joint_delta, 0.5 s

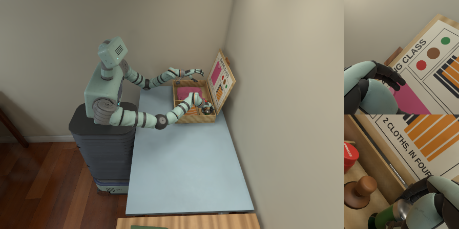R joints 78 10 -43 52 44 -70 58, 702 39 75, 14 3 -99, 96 22 14, 28, tips 12 19 104, 18 59 105, 3 60 105. L joints 38 27 -5 113 14 -57 44, 650 225 240, 81 -4 -59, -59 2 -81, 52, tips 12 -7 104, 18 -72 105, 4 -72 105. Torso joints 189. Base. Camera 410 -979 1042, 3 72 -70, 100 -2 2

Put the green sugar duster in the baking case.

R495494495490489515500485t500513497i500493499m500494498 Lt500500500i500500500m500501500 B500500500
